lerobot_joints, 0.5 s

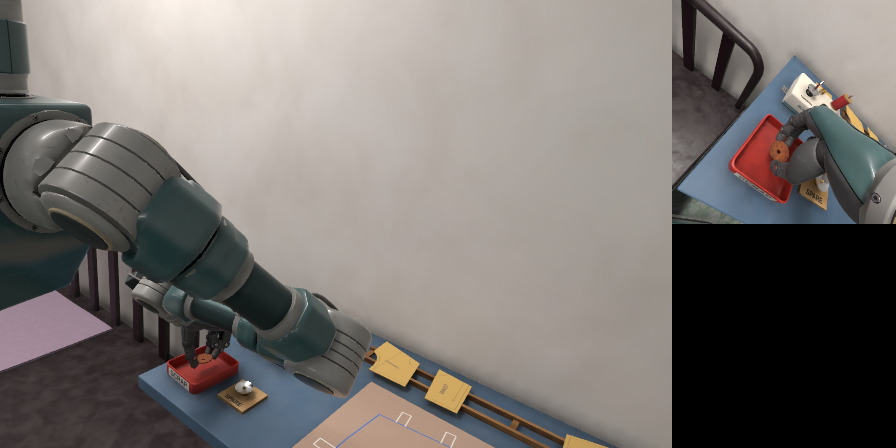R joints 40 32 -88 122 3 -95 94, 389 -12 922, 3 0 -100, 99 -14 3, 28, tips 15 24 125, 24 67 126, 6 67 125, -10 41 61, -21 41 55. Torso joints 850. Base. Camera -248 -533 1471, 88 37 -29, 41 -90 11
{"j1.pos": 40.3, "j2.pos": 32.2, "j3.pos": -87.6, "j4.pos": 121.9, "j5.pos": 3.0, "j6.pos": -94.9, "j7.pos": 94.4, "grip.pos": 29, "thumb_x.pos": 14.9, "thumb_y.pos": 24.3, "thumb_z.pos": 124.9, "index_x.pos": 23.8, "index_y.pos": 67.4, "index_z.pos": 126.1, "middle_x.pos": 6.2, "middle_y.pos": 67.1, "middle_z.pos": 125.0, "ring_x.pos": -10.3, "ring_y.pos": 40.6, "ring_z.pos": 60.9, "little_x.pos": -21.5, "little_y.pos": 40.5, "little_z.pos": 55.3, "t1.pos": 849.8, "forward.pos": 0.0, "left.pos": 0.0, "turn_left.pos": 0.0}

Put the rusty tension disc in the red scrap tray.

{"j1.pos": 39.3, "j2.pos": 32.2, "j3.pos": -88.0, "j4.pos": 120.2, "j5.pos": 1.8, "j6.pos": -93.2, "j7.pos": 94.7, "grip.pos": 14, "thumb_x.pos": 15.8, "thumb_y.pos": 30.9, "thumb_z.pos": 123.9, "index_x.pos": 23.1, "index_y.pos": 62.0, "index_z.pos": 124.3, "middle_x.pos": 6.2, "middle_y.pos": 65.5, "middle_z.pos": 124.7, "ring_x.pos": -10.5, "ring_y.pos": 40.8, "ring_z.pos": 60.6, "little_x.pos": -21.0, "little_y.pos": 40.5, "little_z.pos": 55.3, "t1.pos": 849.8, "forward.pos": 0.2, "left.pos": -0.1, "turn_left.pos": 0.0}
